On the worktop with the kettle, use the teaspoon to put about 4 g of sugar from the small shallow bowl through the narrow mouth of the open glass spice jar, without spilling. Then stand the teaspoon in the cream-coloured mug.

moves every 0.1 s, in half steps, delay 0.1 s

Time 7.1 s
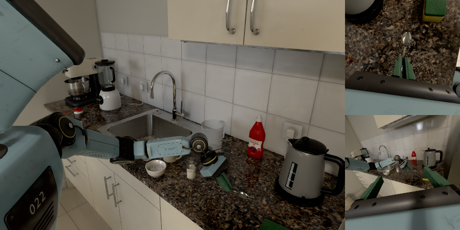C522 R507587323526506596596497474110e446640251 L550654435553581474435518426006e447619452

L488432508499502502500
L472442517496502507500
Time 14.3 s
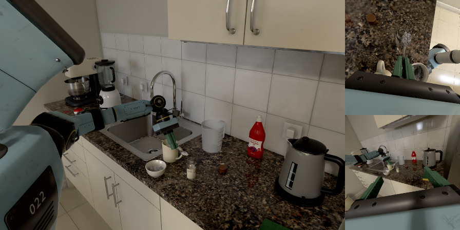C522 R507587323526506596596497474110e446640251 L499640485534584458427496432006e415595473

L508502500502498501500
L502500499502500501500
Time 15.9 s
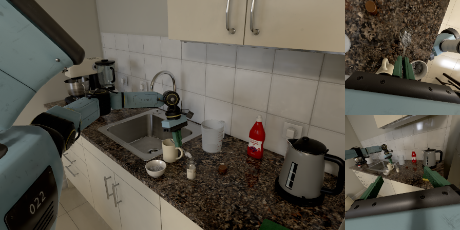C522 R507587323526506596596497474110e446640251 L503635483509598483428495431006e426570475

L510484491523500522500
L510484491521500521500
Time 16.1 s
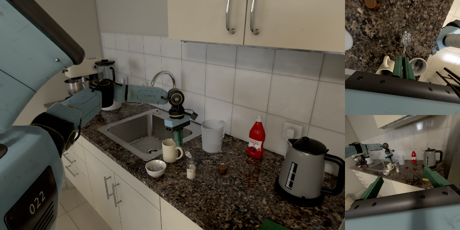C522 R507587323526506596596497474110e446640251 L503634483501600493428496430006e433560473

L508488491518500518500
L508490491517500516500
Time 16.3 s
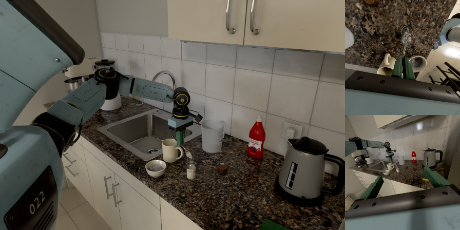C522 R507587323526506596596497474110e446640251 L504632482493600500429495430006e439554471

L506492492515500514500
L507494494512500513500
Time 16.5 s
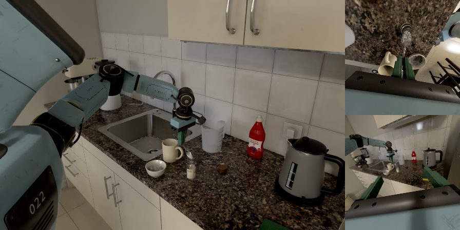C522 R507587323526507596596497474110e446640251 L505631481487599507429496430006e443551468

L507494494512500513500
L508492493514500513500
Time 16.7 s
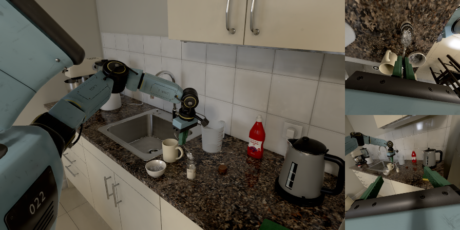C522 R507587323526506596596497474110e446640251 L505631480482598511429495429006e448549466

L508492493514500513500
L506494492514500513500
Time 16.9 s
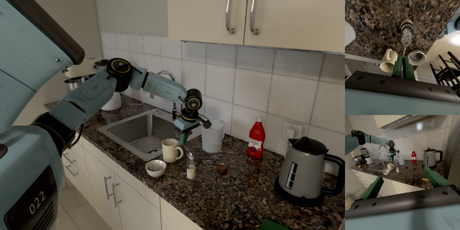C522 R507587323526507596596497474110e446640251 L506630480478596515429495429006e450547465

L506494492514500513500
L507494494514500513500
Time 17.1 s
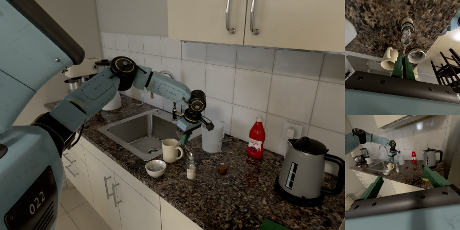C522 R507587323526507596596497474110e446640251 L507630479472594522430496429006e456545461

L508492493515500514500
L508492493515500516500
